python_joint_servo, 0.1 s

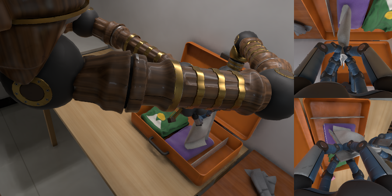R joints 55 83 -95 78 93 -94 -93, 700 -442 259, -23 9 -97, -40 90 18, 4, tips 0 -13 176, 13 -3 176, -3 11 174, -13 2 175. L joints -19 78 -94 79 44 -78 39, 610 -409 260, 52 -19 -83, -31 86 -40, 4, tips 0 12 176, 16 -1 176, 7 -11 175, -11 1 176. Torso joints 431. Base. Camera -108 -539 850, 70 37 -61, 52 -85 8
right.servo_j([0.968, 1.445, -1.661, 1.354, 1.631, -1.634, -1.615])
right.gripper.move(0.004)
right.move_thumb(0.000, -0.013, 0.176)
right.move_index(0.013, -0.003, 0.176)
right.move_middle(-0.003, 0.011, 0.174)
right.move_ring(-0.013, 0.002, 0.175)
left.servo_j([-0.330, 1.357, -1.643, 1.379, 0.774, -1.369, 0.689])
left.gripper.move(0.004)
left.move_thumb(0.000, 0.012, 0.176)
left.move_index(0.016, -0.001, 0.176)
left.move_middle(0.007, -0.011, 0.175)
left.move_ring(-0.011, 0.001, 0.176)
torso.move(0.431)
base.move(0.000, 0.000, 0.000)

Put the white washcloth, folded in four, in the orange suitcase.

right.servo_j([0.959, 1.426, -1.656, 1.347, 1.631, -1.616, -1.608])
right.gripper.move(0.000)
right.move_thumb(0.000, 0.003, 0.165)
right.move_index(-0.013, 0.000, 0.157)
right.move_middle(0.000, -0.012, 0.159)
right.move_ring(0.011, 0.000, 0.159)
left.servo_j([-0.320, 1.358, -1.671, 1.386, 0.773, -1.372, 0.697])
left.gripper.move(0.000)
left.move_thumb(0.000, -0.005, 0.165)
left.move_index(-0.012, 0.000, 0.158)
left.move_middle(0.000, 0.014, 0.158)
left.move_ring(0.014, 0.000, 0.157)
